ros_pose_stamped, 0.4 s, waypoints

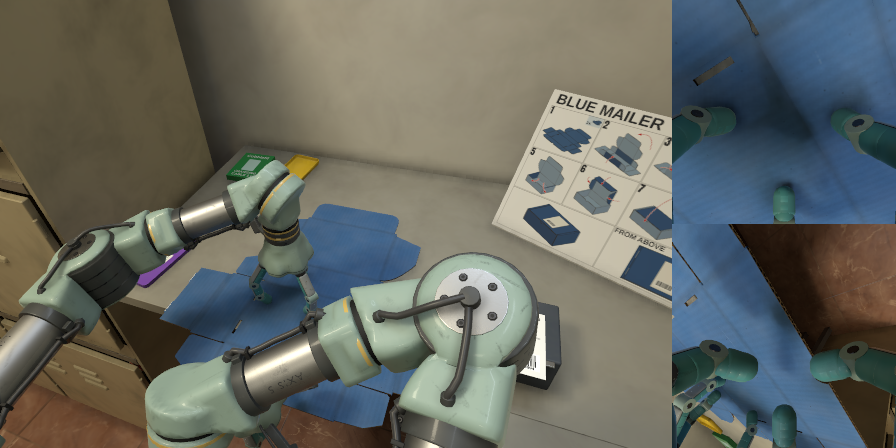R 394 -13 32, 56 0 -83, -41 87 -28, 41, tips 0 -28 132, 25 14 133, -25 15 133. L 582 55 17, 1 0 -100, 100 1 1, 76, tips 0 46 147, 41 -23 145, -39 -23 145. Base. Camera 136 -226 615, 71 29 -64, 34 -94 -5
right_pose: {position: {x: 0.3943, y: -0.0126, z: 0.0317}, orientation: {x: -0.246, y: 0.923, z: -0.076, w: 0.285}}
right_gripper: {position: 0.0407}
right_thumb: {thumb_x: 0.0000, thumb_y: -0.0281, thumb_z: 0.1324}
right_index: {index_x: 0.0246, index_y: 0.0139, index_z: 0.1327}
right_middle: {middle_x: -0.0248, middle_y: 0.0146, middle_z: 0.1328}
left_pose: {position: {x: 0.5818, y: 0.0549, z: 0.0165}, orientation: {x: 0.704, y: 0.710, z: 0.003, w: 0.001}}
left_gripper: {position: 0.0762}
left_thumb: {thumb_x: 0.0000, thumb_y: 0.0461, thumb_z: 0.1466}
left_index: {index_x: 0.0408, index_y: -0.0231, index_z: 0.1454}
left_middle: {middle_x: -0.0394, middle_y: -0.0225, middle_z: 0.1452}
base: {forward: 0.0000, left: 0.0000, turn_left: 0.000}

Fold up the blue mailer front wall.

right_pose: {position: {x: 0.3978, y: -0.0130, z: 0.0297}, orientation: {x: -0.245, y: 0.924, z: -0.076, w: 0.284}}
right_gripper: {position: 0.0401}
right_thumb: {thumb_x: 0.0000, thumb_y: -0.0281, thumb_z: 0.1323}
right_index: {index_x: 0.0244, index_y: 0.0141, index_z: 0.1327}
right_middle: {middle_x: -0.0246, middle_y: 0.0145, middle_z: 0.1327}
left_pose: {position: {x: 0.5826, y: 0.0551, z: -0.0033}, orientation: {x: 0.705, y: 0.709, z: 0.002, w: 0.000}}
left_gripper: {position: 0.0766}
left_thumb: {thumb_x: 0.0000, thumb_y: 0.0462, thumb_z: 0.1467}
left_index: {index_x: 0.0385, index_y: -0.0226, index_z: 0.1483}
left_middle: {middle_x: -0.0403, middle_y: -0.0232, middle_z: 0.1483}
base: {forward: 0.0000, left: 0.0001, turn_left: 0.000}
